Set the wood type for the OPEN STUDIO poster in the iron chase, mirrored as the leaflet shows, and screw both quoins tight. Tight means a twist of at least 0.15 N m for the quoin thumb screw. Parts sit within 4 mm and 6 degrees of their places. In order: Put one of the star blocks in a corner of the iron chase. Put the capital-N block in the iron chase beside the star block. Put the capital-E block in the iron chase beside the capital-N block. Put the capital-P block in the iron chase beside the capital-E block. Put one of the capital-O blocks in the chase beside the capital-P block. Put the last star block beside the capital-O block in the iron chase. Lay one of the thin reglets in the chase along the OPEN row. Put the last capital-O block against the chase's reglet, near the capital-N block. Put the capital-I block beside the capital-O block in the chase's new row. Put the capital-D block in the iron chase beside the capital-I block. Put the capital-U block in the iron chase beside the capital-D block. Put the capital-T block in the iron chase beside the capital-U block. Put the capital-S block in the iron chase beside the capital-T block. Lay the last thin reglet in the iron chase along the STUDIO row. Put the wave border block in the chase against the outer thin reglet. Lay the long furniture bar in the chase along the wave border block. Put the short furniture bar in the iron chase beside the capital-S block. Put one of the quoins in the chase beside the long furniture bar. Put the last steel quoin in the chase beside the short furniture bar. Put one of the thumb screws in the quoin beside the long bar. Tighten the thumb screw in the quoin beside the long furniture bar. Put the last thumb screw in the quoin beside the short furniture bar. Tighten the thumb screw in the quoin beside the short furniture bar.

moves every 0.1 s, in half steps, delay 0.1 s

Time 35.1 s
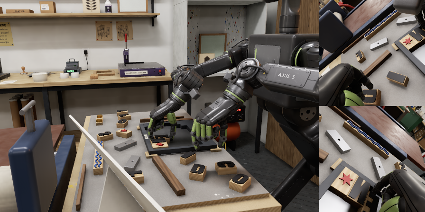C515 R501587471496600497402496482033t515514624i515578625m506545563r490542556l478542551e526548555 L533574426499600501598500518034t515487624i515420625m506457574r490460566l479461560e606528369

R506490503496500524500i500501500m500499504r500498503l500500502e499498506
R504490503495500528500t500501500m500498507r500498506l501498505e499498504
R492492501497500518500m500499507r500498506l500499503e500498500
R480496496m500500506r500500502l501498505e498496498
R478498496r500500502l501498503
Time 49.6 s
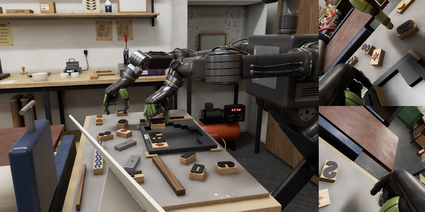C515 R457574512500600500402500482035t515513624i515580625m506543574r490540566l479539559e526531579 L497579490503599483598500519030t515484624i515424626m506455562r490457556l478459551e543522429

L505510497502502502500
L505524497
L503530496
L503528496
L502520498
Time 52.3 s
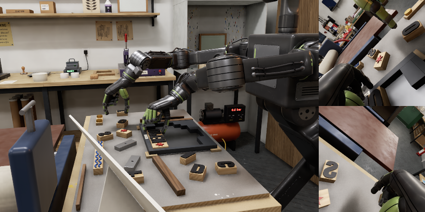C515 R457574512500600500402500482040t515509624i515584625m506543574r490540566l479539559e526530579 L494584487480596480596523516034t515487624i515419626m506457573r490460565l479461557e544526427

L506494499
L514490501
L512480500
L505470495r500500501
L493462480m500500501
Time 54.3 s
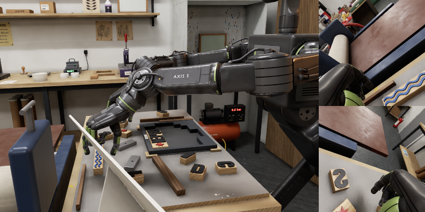C515 R463578498501600500404501528040t515509624i515584625m506543574r490540566l479539559e523532561 L457575419487599495597514518034t515487624i515419626m506457574r490460566l479461559e559522396

R518506471500536500500 L471518446
R512502480500524500500 L482518466502500500500
R508500491500512500500 L492510486
hold
hold
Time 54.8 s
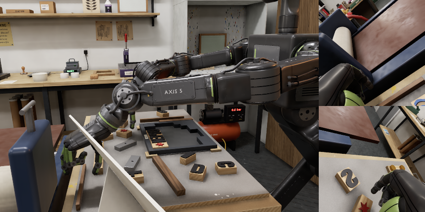C515 R467580490500600500416500554040t515509624i515584625m506543574r490540566l479539559e523533546 L450580404488599499598512518034t515487624i515419626m506457574r490460566l479461559e556527401

L504496503
hold
hold
R501498504 L503496505
L503496507
R501498504
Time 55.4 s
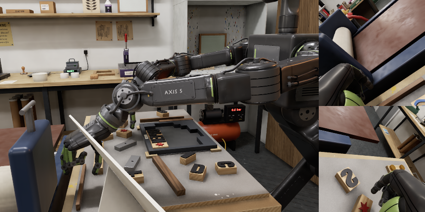C515 R467580490500600500416500554040t515509624i515584625m506543574r490540566l479539559e523533546 L450579405488599498598513518034t515487624i515419626m506457574r490460566l479461559e556527401

hold
L502496502
hold
R501504504
R501512504
R501522504
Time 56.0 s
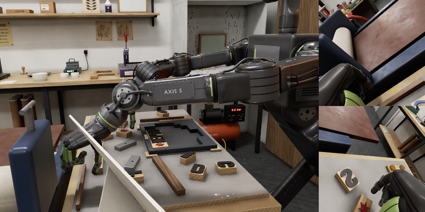C515 R466581491500600500416500554040t515509624i515584625m506543574r490540566l479539559e523534547 L449579405488599498598512518034t515487624i515419626m506457574r490460566l479461559e556527401

R502528502
R502526502
R502514502
R502506502 L504496503
hold
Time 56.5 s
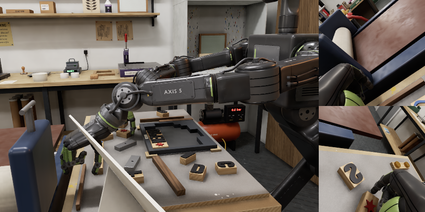C515 R466587491500600500416500554040t515509624i515584625m506543574r490540566l479539559e523537547 L449579405488599498598512518034t515487624i515419626m506457574r490460566l479461559e556527401

hold
hold
R502500502t500506500i500490500
R502502502
R502502502i500495500
Rt500499500
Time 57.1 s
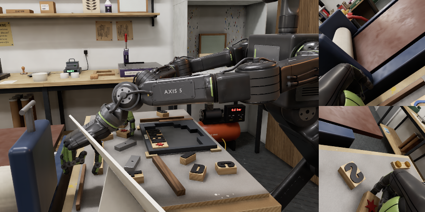C515 R466588491500600500416500554033t515513624i515577625m506543574r490540566l479539559e524537546 L449579405488599498598512518034t515487624i515419626m506457574r490460566l479461559e556527401

Rt500505500i500494499m500500499
Rt501511499i501488498m500500497r500500497l500500498
Rt501515498i502485497
R502496502m500500497r500500497l501500497
R502484502t501515498i502485498m500500497r500500497
R502472502m500500497l501501497
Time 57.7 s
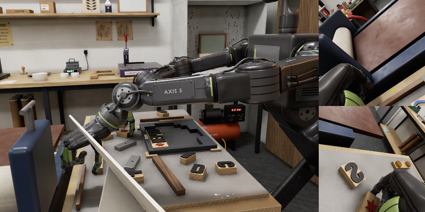C515 R466588491500600500416500554030t515514624i515575625m506543571r490540563l479539557e524537546 L449579405488599498598512518034t515487624i515419626m506457574r490460566l479461559e556527401

R502460502m500500497r500500497
R506452503
R517456505500490500500i501485497m500500497r500501497l500500498e494474519
R533468508500478500500
R549480511500466500500m500500497l500500498
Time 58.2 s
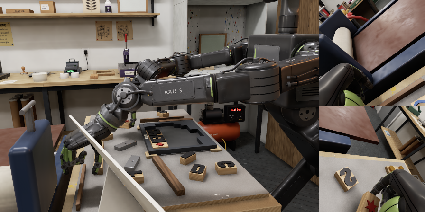C515 R468578491500600500413500550030t515514624i515575625m506543566r490541558l479540553e523533549 L449579405488599498598512518034t515487624i515419626m506457574r490460566l479461559e556527401

R565492514500454500500m500501498r499501498l500501499
R578500517500446500500
R584504518500442498500
R579508515500446498500m500501499r500502499l500501499
R567510512500452498500e514502557
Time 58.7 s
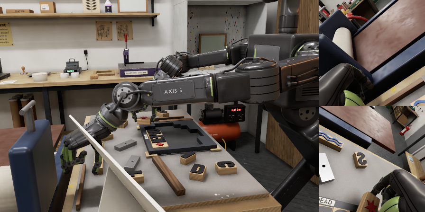C515 R487577495500600500400500506031t515514624i515575625m506544563r490542556l479541552e524534568 L449579405488599498598512518034t515487624i515419626m506457574r490460566l479461559e556527401

R549510509500464498500
R533506506500476500500
R520504504498488500500
R506500501498496498500
hold
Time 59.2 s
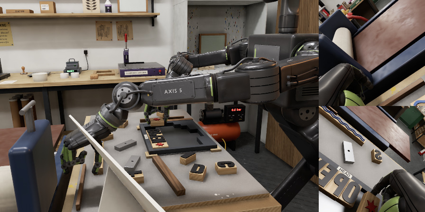C515 R497579497500600500402500482031t515514624i515575625m506545563r490543556l478542551e527535579 L449579405488599498598512518034t515487624i515419626m506457574r490460566l479461559e556527401

hold
R502510500498502502500
R500522500496502501500
R500528502496502501500
R500526502
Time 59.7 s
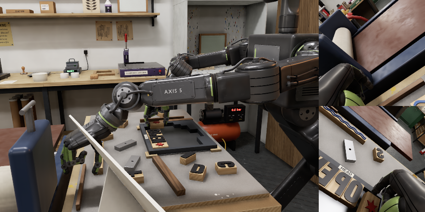C515 R496583496500600498402500482031t515514624i515575625m506545563r490543556l478542551e527536579 L449579405488599498598512518034t515487624i515419626m506457574r490460566l479461559e556527401

R502520500
R502512498
R503506494
R504502491
hold
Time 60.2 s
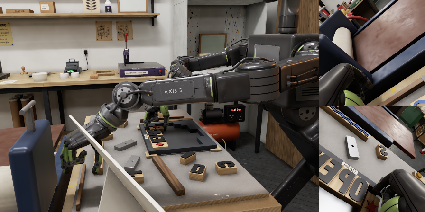C515 R496587495500600497401499483031t515514624i515575625m506545563r490543556l478542551e528540579 L449579405488599498598512518034t515487624i515419626m506457574r490460566l479461559e556527401

hold
hold
R504498501499500504500t501508499i501493499
R506498501499500506500t499500500i500499500
R506498501499500506500t500498500i500502500
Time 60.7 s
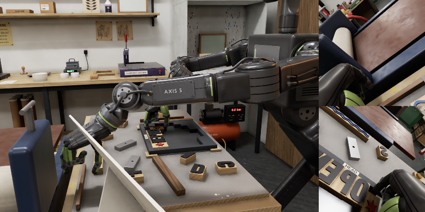C515 R497587495498600497401498483032t515514624i515575625m506545563r490543556l478542551e527540578 L449579405488599498598512518034t515487624i515419626m506457574r490460566l479461559e556527401

R506496501499500506500t500496500i500503500
R506492503498500512500
R506490503497500518500t500499500
R506490503498500524500t500502500i500502500m500499505r500498504l500498504e501500504
R504490501497500526500i500502500m500498507r500499503l500499503
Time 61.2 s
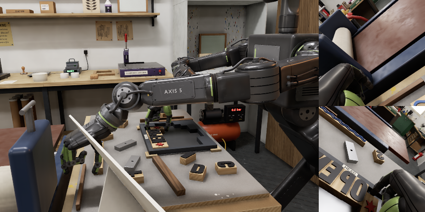C515 R497586495487599495402486483037t515511624i515579626m506545563r490543556l478542551e528541579 L449579405488599498598512518034t515487624i515419626m506457574r490460566l479461559e556527401

R492492499497500518500m500498507r500498506l501498506
R482496497m500500506r500499504
R478496496r500500503l501499504
R483496495r500500502
R489498496r500500502
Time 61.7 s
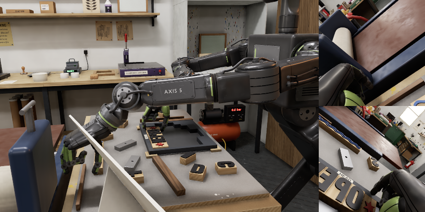C515 R494585494477597494404476483035t515512624i515580625m506544572r490541563l479539558e528541579 L449579405488599498598512518034t515487624i515419626m506457574r490460566l479461559e556527401

R496498499
R506494503r500499501
R513490505t501503500
R512482502
R504474503500498500500t500501500m500500501r500500501
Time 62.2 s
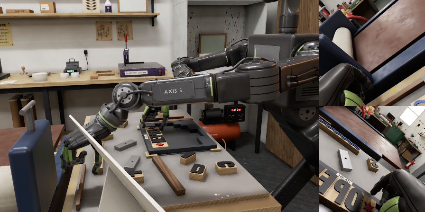C515 R494584494477597494404476483035t515513624i515580625m506544573r490540565l479539559e528541579 L449579405488599498598512518034t515487624i515419626m506457574r490460566l479461559e556527401

R490470510500488498500
R478470522501474494500l500500501
R461480535504458491500e519460563
R449492543506446491500e524456568
R445494545506444491500e522458555
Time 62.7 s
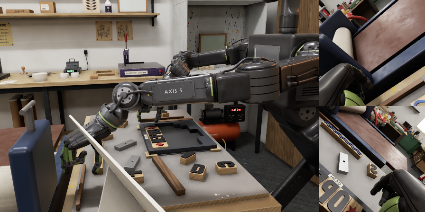C515 R488578499484598492410482461034t515513624i515580625m506544574r490540566l479539560e530534587 L449579405488599498598513518034t515487624i515419626m506457574r490460566l479461559e556527401

R447496543506446491500e514460533
R450496540505448493500
R450496540505450495500
R450498538507450495500
R450500538509450496500
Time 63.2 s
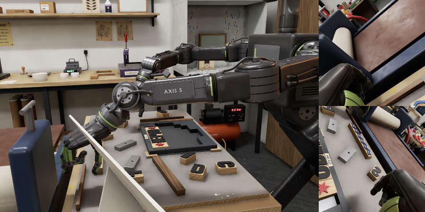C515 R474578510495600493438492422034t515513624i515580625m506544574r490540566l479539560e533525596 L449579405488599498598513518034t515487624i515419626m506457574r490460566l479461559e556526401

R453504536509448496500
R455508534509448498500
R467508526506458499500
R478508518504472501500
R490502510504486501500
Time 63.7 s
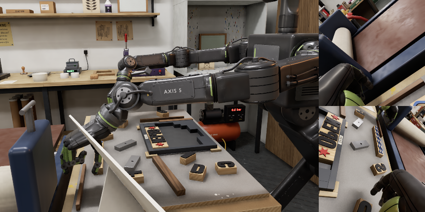C515 R462580519500600499476499403034t515513624i515580625m506544574r490540566l479539560e528529585 L449579405488599498598512518034t515487624i515419626m506457574r490460566l479461559e556526401

R499498504
hold
hold
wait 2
R502498498
hold
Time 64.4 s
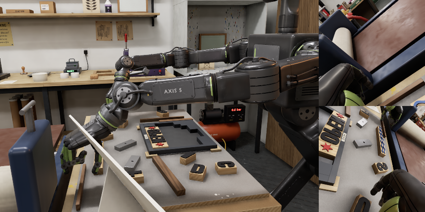C515 R461580520500600501479501402034t515513624i515580625m506544574r490540566l479539560e527529583 L449579405488599498598512518034t515487624i515419626m506457574r490460566l479461559e556526401

hold
Lt500499500i500501500
Lt500488500i500512500
hold
Lt499489500i500514500
Lt500491500i500507500
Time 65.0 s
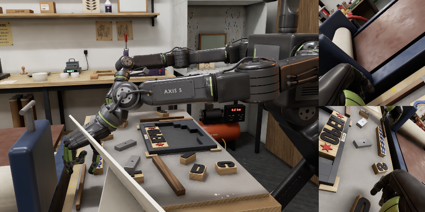C515 R461580519500600501479501402034t515513624i515580625m506544574r490540566l479539560e527529583 L449579405488599498598512518019t515477625i515429626m506457574r490460566l479461559e556526401

Lt500497500i500505500
Lt500497500
Lt500497499i501506498
Lt500498500i500501500
Li500499500
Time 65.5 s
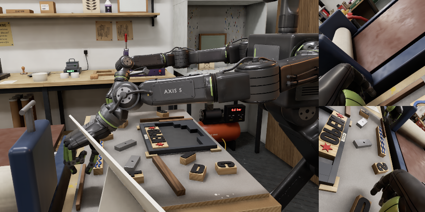C515 R461580519500600501479501402034t515513624i515580625m506544574r490540566l479539560e527529583 L449579405488599498598512518007t515470624i516439625m506457574r490460566l479461559e556526401

L502498500
hold
L502498502
hold
L502498502
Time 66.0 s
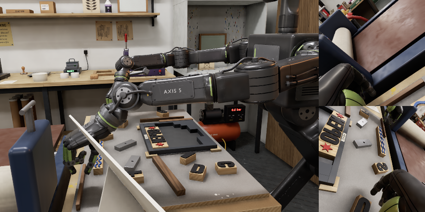C515 R461580519500600501479501402034t515513624i515580625m506544574r490540566l479539560e527529583 L449579405488599498598513518008t515470625i516437625m506457574r490460566l479461559e555526402

hold
hold
L502504500
L504516501
L504526501
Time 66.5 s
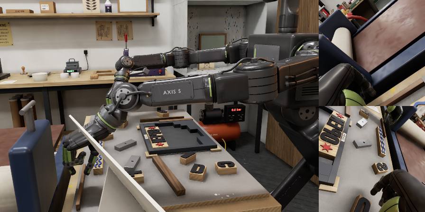C515 R461580519500600501479501402034t515513624i515580625m506544574r490540566l479539560e527529583 L449580405488599498598513518008t515470625i516437625m506457574r490460566l479461559e555527402

L504532501
L502528502500500500500
L504518501
L504506501
L504500501
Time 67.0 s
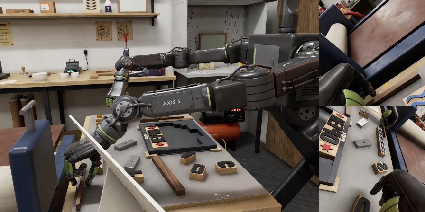C515 R461580519500600501479501402034t515513624i515580625m506544574r490540566l479539560e527529583 L449587405488599498598512518008t515470625i516437625m506457574r490460566l479461559e555531404

hold
hold
L502502500t500495500i500505500
L502506500
L504506501t500494500i500505500
R502498498 Lt500492499i501505500
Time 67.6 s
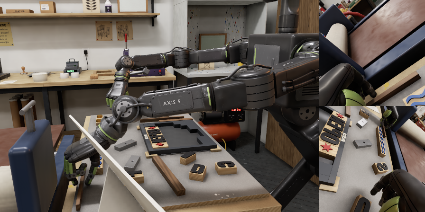C515 R461580520500600501479501402034t515513624i515580625m506544574r490540566l479539560e527529582 L449587405488599498598512518006t515469625i516440626m506457574r490460566l479461559e554531404

Lt500492499i501505500
Lt500492499i501506500
Lt500491499i500505500
L500506498t500494499i500503499
L502494498t501491497i501507497m500500499r500500499l500500499
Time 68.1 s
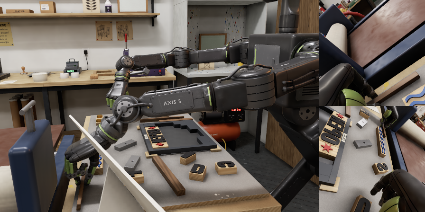C515 R461580519500600501479501402034t515513624i515580625m506544574r490540566l479539560e527529582 L449587406488599498598512518000t515466626i516445627m506457574r490460566l479461559e554531404

L502482498t501490496i501508497m500500497r500500497l501500497
L500462498t501491497
L506448503t501492498m500500497r500500497l501500497e501470492
L517446517m500500497r500500497
L530448534500498500500
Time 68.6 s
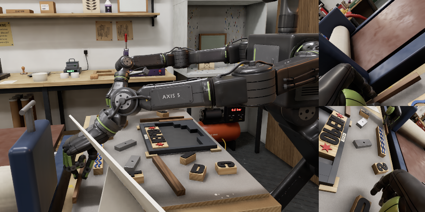C515 R461580519500600501479501402034t515513624i515580625m506544574r490540566l479539560e527529583 L449581405488599498598512518000t515464625i516445626m506457571r490460563l479461556e555527402

L545458553500496498500m500500497r500499498l500499499
L558468570500494498500
L569482586500492498500
L576492593500492498500
L577496598500492498500e505488495
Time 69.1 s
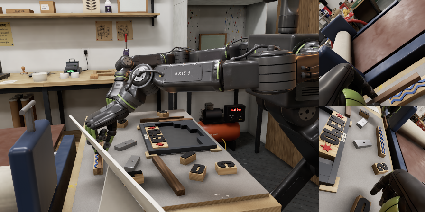C515 R461580519500600501479501402034t515513624i515580625m506544574r490540566l479539560e527529583 L461572421488599498597512522000t514464625i516445626m506457567r491459560l479460554e561520394

L578496596500492498500e495484507
Re497498495 L577496598503492496500
L579502598501492496500
L575494597500494498500
L577500598501494496500
